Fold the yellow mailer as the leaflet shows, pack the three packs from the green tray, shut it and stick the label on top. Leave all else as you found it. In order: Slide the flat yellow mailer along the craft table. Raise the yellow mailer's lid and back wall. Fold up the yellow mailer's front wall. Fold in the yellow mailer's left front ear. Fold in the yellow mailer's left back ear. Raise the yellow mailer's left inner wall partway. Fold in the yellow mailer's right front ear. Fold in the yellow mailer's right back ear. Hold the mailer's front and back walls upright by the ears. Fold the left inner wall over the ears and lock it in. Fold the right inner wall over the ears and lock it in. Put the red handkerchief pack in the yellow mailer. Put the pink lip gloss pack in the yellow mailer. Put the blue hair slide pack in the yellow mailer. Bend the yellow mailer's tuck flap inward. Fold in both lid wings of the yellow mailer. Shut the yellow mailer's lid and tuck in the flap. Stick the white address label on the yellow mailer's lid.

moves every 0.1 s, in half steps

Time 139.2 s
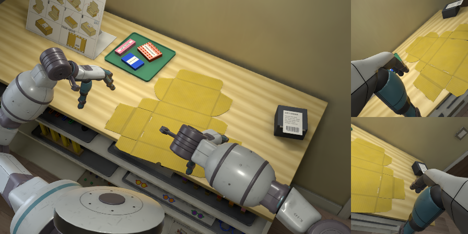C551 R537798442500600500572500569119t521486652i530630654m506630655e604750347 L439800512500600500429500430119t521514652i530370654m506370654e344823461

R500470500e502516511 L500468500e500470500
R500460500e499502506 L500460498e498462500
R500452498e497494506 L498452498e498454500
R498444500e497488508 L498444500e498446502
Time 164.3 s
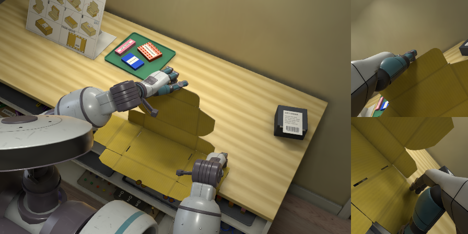C551 R551845448517599497533498594112t520494652i530625655m505626654e512834323 L502788498521593531449538422000t583382599i533400630m507395638e373800462

L441498415493528507500i501500499e418486491
L440506419488534510500e412476494
L442518418486536512500e414472494
L444522422484536514500e418468495
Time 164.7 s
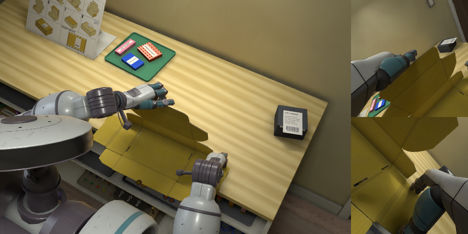C551 R551845449517599496533498594112t520494652i530625655m505626654e512834323 L489788480521595522432530434000t583382599i534400629m507395638e356796461

L447530427483534516500i499500501e422466493
Ri499498500 L448536431485534518500
L452544433485534518500
L455552438487536518500
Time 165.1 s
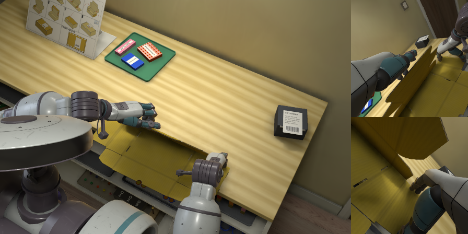C551 R551845449517599496533498594112t520494652i530626654m505626654e512834323 L477795465513599509415516450000t583382599i533399630m507395638e341789459

L458558445487536518500
L462566449489534518500
Ri500497501 L467568456491534519500
L474564463493530519500
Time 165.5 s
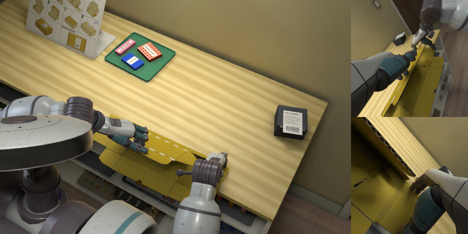C551 R551845448517599496533498594112t520494652i530626654m505626654e512834323 L468808453502600501404502472000t584382599i533399630m507395638e332784457

Ri500496501 L480554472493524515500i501501500
Ri500495501 L490534486494514509500
L498512500
Ri499494502 L510482514501492496500
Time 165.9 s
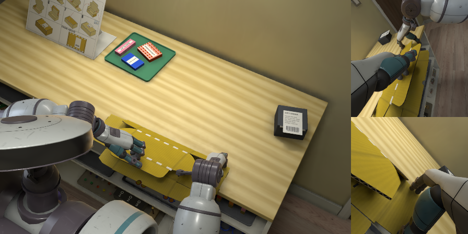C551 R551845448517599496533498594112t521494652i530626654m505626654e512834323 L465815449495600499402495483000t583382599i534399630m507395638e331784457

Ri499493502 L520458526502480488500
Ri499493502 L530442537505472485500
L537438548507468483500i499500500
L542440553509466483500
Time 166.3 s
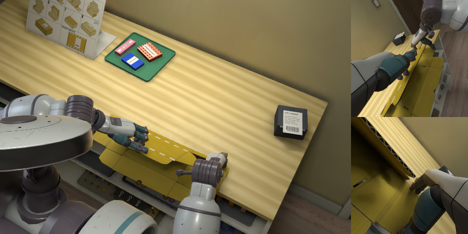C551 R551845449517599496533498594112t520493652i530625655m505626654e512834323 L470804456505600501406505466000t583382599i533400630m507395638e334785458

L545444558509466481500
L548448565511466482500
L552456569513466484500
L555464574512464486500
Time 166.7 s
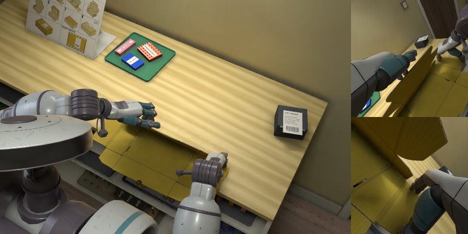C551 R551845449517598496533498594112t520493652i530625655m505626654e512834323 L480793468516598510418519446000t583382599i533400630m507395638e344791460

L560472579515464484500
Ri500494501 L562478583514466486500i501500500e578530509
L562486583516466488500e582526509
Ri500495501 L565492587513466492500e589524510
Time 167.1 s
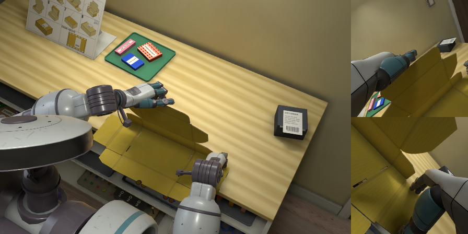C551 R551845449517598496533498594112t521493652i530625655m505626654e512834323 L492787485522595523436532430000t583382599i533400630m507395638e360797461

Ri499494502 L565496587509466495500e595520511
L560474583507474497500e592500523
Ri499493502 L547450570504484499500e578482531
L523434544500496502500e549466536
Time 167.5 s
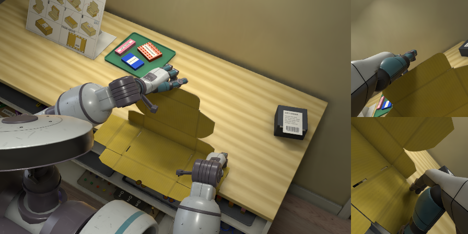C551 R551845449517599496533498594112t521493652i530625655m505626654e512834323 L503782501519593530451536420000t583382599i534400630m507395638e379797465

L496432514495506505500
R503522496i500495501 L459448475491516509500
R503518496 L438470445486524512500
R503516496i500496501 L433484439484524512500
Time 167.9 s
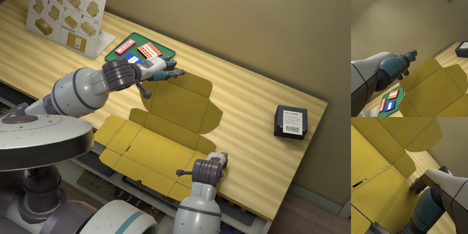C551 R551845449517599497533498594112t521493652i530625655m505626654e512834323 L499772499517595525444530423000t583382599i534400630m507395638e377791470

R502514498 L444488446486520510500
L469496467491512507500
Ri499496501 L490500486
hold
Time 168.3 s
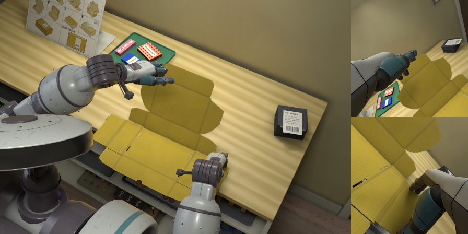C551 R551845449517599496534498594112t521493652i530625655m505626654e512834323 L489770490514598516434521428000t584382599i534400630m507395638e371789470

hold
Ri499497501
hold
L502504502
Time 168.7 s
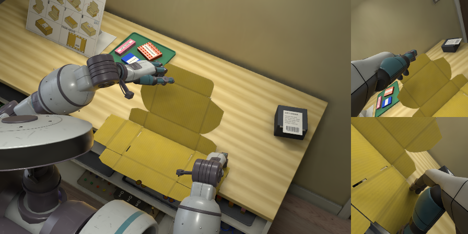C551 R551845449517599496534498594112t521493652i530624655m505626654e512834323 L489770490514598515434521428000t584382599i534400630m507395638e371789470

Ri499498500 L504506503
Ri499499500
hold
R501514496i499501500
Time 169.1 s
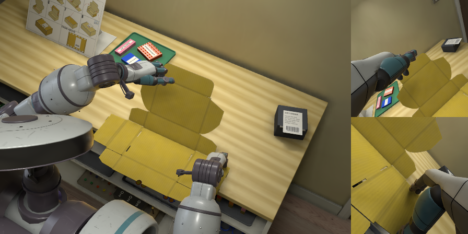C551 R551845449517599496533498594111t521493652i530623656m505626654e512834323 L489770490514598515434521428000t584382599i534400630m507395638e371789470

Ri499502499
hold
hold
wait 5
Ri500499501
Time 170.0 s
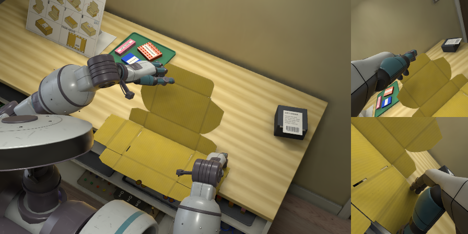C551 R551845448517599496534498594112t522494652i529626654m505626654e512834323 L489770490514598515434521428000t584382599i534400630m507395638e371789470

hold
hold
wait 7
Ri500499500
hold
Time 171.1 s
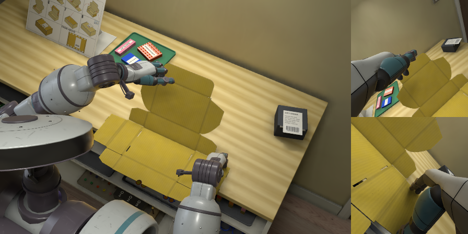C551 R551845448517599496534498594112t522494652i530626655m505626654e512834323 L489770490514598515434521428000t584382599i534400630m507395638e371789470

hold
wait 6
Lt501501500i499499501
Lt511516511i499495510m500498502
Ri500498501 Lt512552534i498486521m500492508
